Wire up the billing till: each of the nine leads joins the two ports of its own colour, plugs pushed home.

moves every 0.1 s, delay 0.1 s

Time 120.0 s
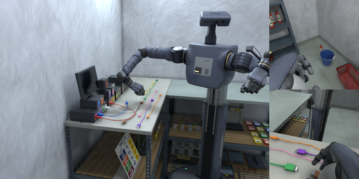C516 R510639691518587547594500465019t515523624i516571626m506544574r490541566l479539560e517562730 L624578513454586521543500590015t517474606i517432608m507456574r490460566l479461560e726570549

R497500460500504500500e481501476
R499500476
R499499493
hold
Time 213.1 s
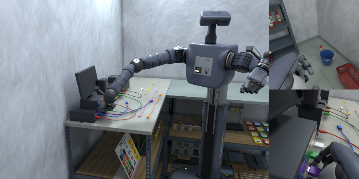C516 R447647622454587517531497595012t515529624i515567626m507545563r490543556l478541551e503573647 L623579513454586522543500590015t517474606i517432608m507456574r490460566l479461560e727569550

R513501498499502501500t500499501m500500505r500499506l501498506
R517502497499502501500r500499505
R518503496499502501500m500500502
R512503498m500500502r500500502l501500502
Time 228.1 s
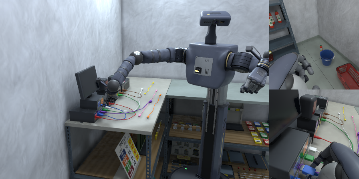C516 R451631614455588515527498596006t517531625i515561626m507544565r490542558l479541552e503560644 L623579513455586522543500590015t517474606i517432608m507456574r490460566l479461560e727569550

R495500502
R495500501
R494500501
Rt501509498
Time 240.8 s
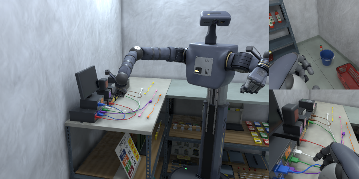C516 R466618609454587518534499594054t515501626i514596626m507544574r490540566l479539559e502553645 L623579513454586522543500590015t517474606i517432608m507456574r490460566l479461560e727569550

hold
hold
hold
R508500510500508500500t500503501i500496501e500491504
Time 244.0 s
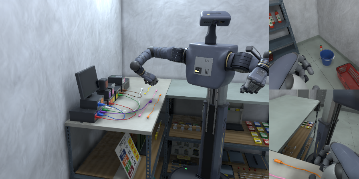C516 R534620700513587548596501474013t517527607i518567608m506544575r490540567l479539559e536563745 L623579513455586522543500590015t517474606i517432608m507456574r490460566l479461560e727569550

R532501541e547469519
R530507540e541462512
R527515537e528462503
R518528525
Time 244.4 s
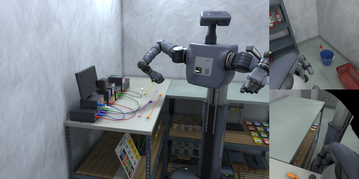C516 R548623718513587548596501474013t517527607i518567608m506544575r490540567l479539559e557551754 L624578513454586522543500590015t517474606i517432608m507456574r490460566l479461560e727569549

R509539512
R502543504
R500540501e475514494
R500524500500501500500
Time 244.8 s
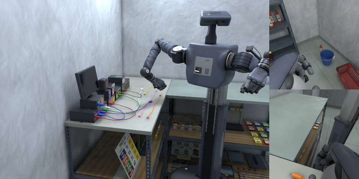C516 R552639724513586549597500474013t517527607i518567608m506544575r490540567l479539559e553547753 L623579513455586522543500590015t517474606i517432608m507456574r490460566l479461560e727569550

hold
hold
hold
R503510511
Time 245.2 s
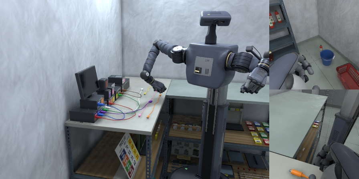C516 R552643724513586548596500473013t517527607i518567608m506544575r490540567l479539559e549549752 L624579513454586522543500590015t517474606i517432608m507456574r490460566l479461560e727569549

R505520522
R506524524500499500500
R505523519
R503519512
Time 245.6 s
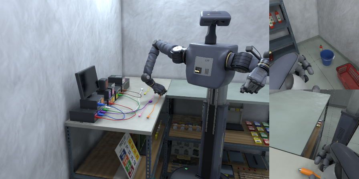C516 R554652732513586549596500474013t517527607i518567608m506544575r490540567l479539559e549549751 L623579513454586522543500590015t517474606i517432608m507456574r490460566l479461560e727569549

R501514505e486502494
R500508501e487499494
Re496500498
R500501500499500500500
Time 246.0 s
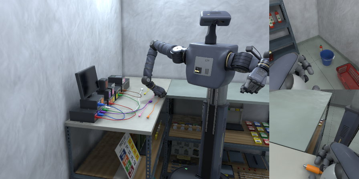C516 R555657734513586549596500474013t518527606i518567608m506544575r490540567l479539559e543550749 L623579513454586522543500590015t517474606i517432608m507456574r490460566l479461560e727569550

Rt499499500
Ri499500500m500500499
Rt499504500i500496500
Ri500495500
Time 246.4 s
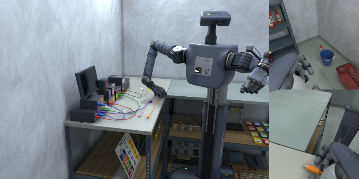C516 R555657734513587548597500474013t518527606i517567607m506544574r490540567l479539559e543550749 L624579513454586522543500590015t517474606i517432608m507456574r490460566l479461560e727570549

hold
Rt500503500i501495500m500500501
Ri501495500
Rt500502500
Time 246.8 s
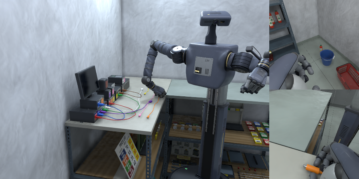C516 R555657734513587548597500474005t518531606i518560608m507543574r490540567l479539559e544550749 L624579513454586522543500590015t517474606i517432608m507456574r490460566l479461560e727570549

Rt499503500i500495500
Rt499503500i500495500
Rt500499500i499500500
Rt500502498i501498498m500500499r500500498l500500499
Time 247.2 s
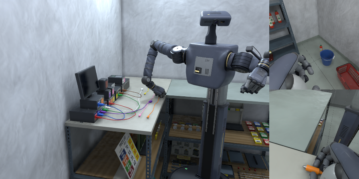C516 R555657734513587548597500474003t518532607i518557608m507543574r490540567l479539559e544550749 L624579513454586522543500590015t517474606i517432608m507456574r490460566l479461560e727570549

Rt500506497i501496497m500500497r500500497l500500497
Rt500508497i501494497l501500497
R500499500t500505498i501495498m500500497r500500497
R500494500t500506498i501493498m500500497r500500497l501501498
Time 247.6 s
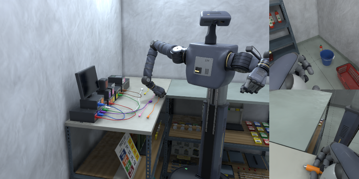C516 R555657734513587548597500474001t518534606i519557607m507544572r490540564l479539557e543550749 L623579513454586522543500590015t517474606i517432608m507456574r490460566l479461560e727570549

R500485499500498500500t500503499i501496499m500500497l500500498
R496472495500492502500t500502499i500497499m500500497r500500497l500500498
R491462490501486503500m500500497r500500497l500500498
R486462485501483503500m500500497e511488503
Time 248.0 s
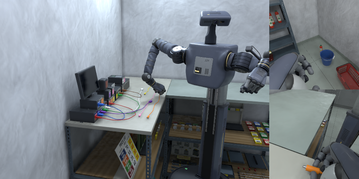C516 R553648733507587549598502482002t518534606i519557608m507544568r491540560l479539554e548547750 L623578513455586522543500590015t517474606i517432608m507456574r490460566l479461560e727570549

R480470481500482503500t500503498i501496497m500500497r499501498l500501498e501497500
R473483476500482504500t500504498i501495497m500500497e485509495
R467493472500481504500t500505498i501494497m500501498r500501498
R464498469500481503500t501506497m500501498r500501498l500501499
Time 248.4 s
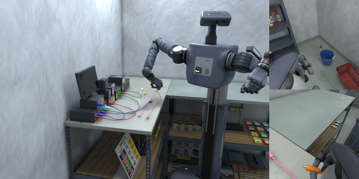C516 R541637722486587547599508513001t518534606i519557607m507544564r490541558l479540552e545547749 L624579513454586522543500590015t517474606i517432608m507456574r490460566l479461560e727570549

R464500468499482503500t501505497
R464500468499482504500t501502499i501497499r500501499l500501499
R465500469499482504500m500500501r500502500
R465500469498482503500r500501501l500500501
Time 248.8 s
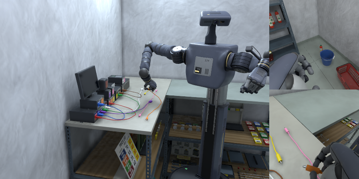C516 R524637707470586540591513540002t518534606i519557608m507545563r490542556l478542551e529555741 L623579513454586522543500590015t517474606i517432608m507456574r490460566l479461560e727570549

R464500470498482503500t500502499i500497498
R464500470498482503500m500500501
R464500469498482503500
R464500469498482503500
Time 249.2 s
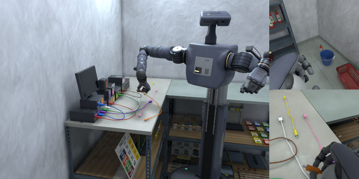C516 R507637693457586527576518562002t518534606i518557608m507545564r490542558l478541552e519561731 L623579513454586522543500590015t517474606i517432608m507456574r490460566l479461560e727570549

R464500470497482503500
R463500470497482503500
R463500471497482503500t500503498i501496498
R465503474497481502500t500504498i501495497m500500499r500500499e489502485
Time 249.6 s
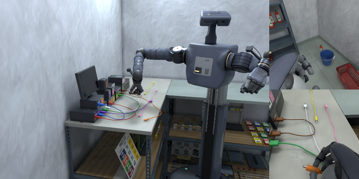C516 R493637680449585513558523578002t518534606i518557608m507545565r490542558l478541552e514564725 L624579513454586522543500590015t517474606i517432608m507456574r490460566l479461560e727570549

R466508478497482502500i501494497l500500499
R470517487497483502500t501505498r499501499
R475527497497484502500t501506497i501493497m500500499
R476527505497486502500r500501499
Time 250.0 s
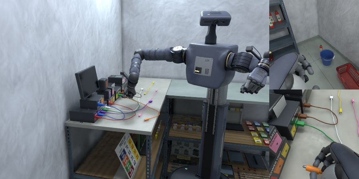C516 R477644671446584493532528590002t518534606i519557607m507545564r490543557l478541551e510566720 L623579513454586522543500590015t517474606i517432608m507456574r490460566l479461560e727569550

R477523508498490501500t501508496i502492496
R478514508499495500500r500500499
R480506505499498500500
R489502503t501506497i501493496
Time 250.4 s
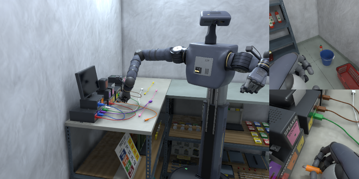C516 R468650674446583486523531592001t518534606i520556608m507545563r490543556l478541551e511567720 L623579513454586522543500590015t517474606i517432608m507456574r490460566l479461560e727569550

Rt501504499i500495498
Rt500503499i499496498r500500501
Rm500500501l501500501
Rr500499501
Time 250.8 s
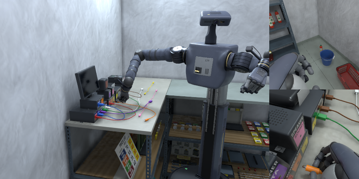C516 R466651674446583485523531592002t518534607i519557608m507545563r490543556l478541551e511567721 L624579513454586522543500590015t517474606i517432608m507456574r490460566l479461560e727569550

R500500500m500500502r500499501
hold
R498500502500500499500
R496500504
R494500504
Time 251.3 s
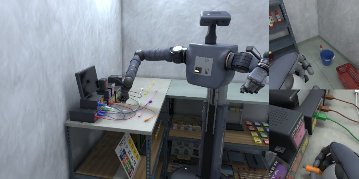C516 R466651674447583485523531592002t518534607i518557608m507545565r490542558l478541552e511567721 L623579513454586522543500590015t517474606i517432608m507456574r490460566l479461560e727569550

R493500503
R494500502
R495500501
R495500501
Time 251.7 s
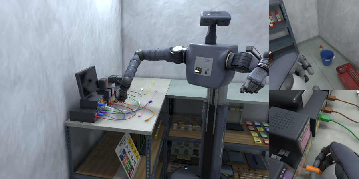C516 R463651676447584485523531592002t518534607i518557608m507545565r490542558l478541552e511567721 L623579513454586522543500590015t517474606i517432608m507456574r490460566l479461560e727569549

R495499501
Rt502505498
R496500500i501495498m500500499r500501499
Rt502506497i501494497l500500499
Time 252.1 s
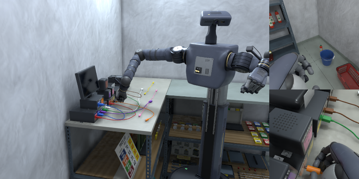C516 R462651676447584485523531592002t517534606i518557608m507545565r490542558l478541552e511567721 L624579513454586522543500590015t517474606i517432608m507456574r490460566l479461560e727569550

Rt502507497i501493497m500500498
Rt502510495i502491495m500500499
R495501500t503516492i503485491l500500501
R493501500t504521488i505481487
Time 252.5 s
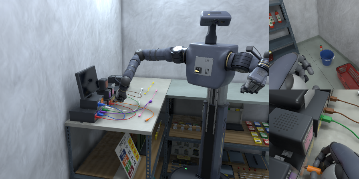C516 R462651676447584485523531592001t517534606i519557608m507545563r490543557l478541551e511567721 L624579513454586522543500590015t517474606i517432608m507456574r490460566l479461560e727569550

R491500501l501500500
R490500501i504480486r500500499
R489500502l500500499
R487500502499501500500
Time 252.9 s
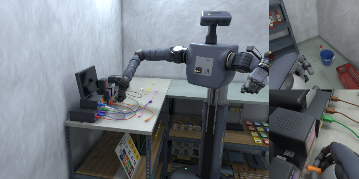C516 R461651676447584486523530593000t516535606i518557608m507545563r490543557l478541552e510567720 L624579513454586522543500590015t517474606i517432608m507456574r490460566l479461560e727569550

R487500502
R488500502
R491500501
R492500501
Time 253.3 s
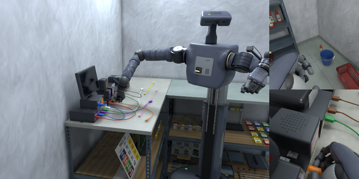C516 R459651676448584485524531592000t515536605i519557608m507545563r490543556l478541551e510567720 L624579513454586522543500590015t517474606i517432608m507456574r490460566l479461560e727569550

R495500501
R497500500
R498500500
hold
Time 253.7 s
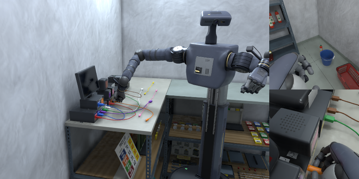C516 R459651676447584485524531592000t516536605i519557608m507545563r490543556l478541551e510567720 L624579513454586522543500590015t517474606i517432608m507456574r490460566l479461560e727569549

Rt504520488m500500499
hold
Rt503515491i503484490
R498500500t501505497i501494497m500500501
R500500500t500499500i500501500m500500501
R504500498500499501500t500498500i500502500
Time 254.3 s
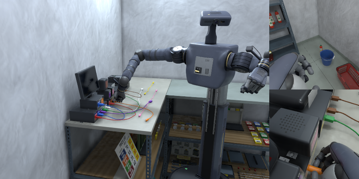C516 R459651676447584485524531592001t516535605i519557608m507545563r490543556l478541551e510567720 L624579513454586522543500590015t517474606i517432608m507456574r490460566l479461560e727569549

R509501495501499501500t500496501i500503500
R515502494501500502500t500495500i500503499
R517501494t501495500i499505499m500499505r500500503l500500503
R511500496500500501500t501499500i499505499m500500506r500499504l500499503
